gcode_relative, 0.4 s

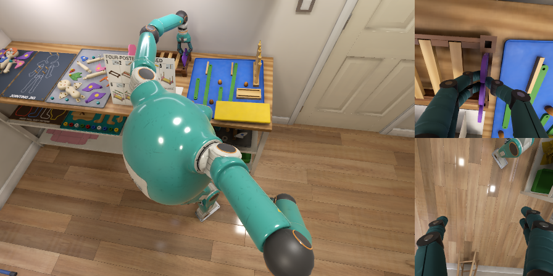R 112 -456 64, 1 1 -100, 64 77 1, 126, tips 0 -75 146, 12 74 147, -12 74 147. L 483 598 99, -8 -3 -100, 66 -75 -3, 0, tips 0 9 145, 12 -8 146, -12 -8 146. Base. Camera -160 -440 1024, 30 41 -86, 75 -66 -5

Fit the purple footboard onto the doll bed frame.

T2 G91 G1 X-1.5 Y-3.9 Z-7.6 A4.3 B-1.4 C0.0 S0.2
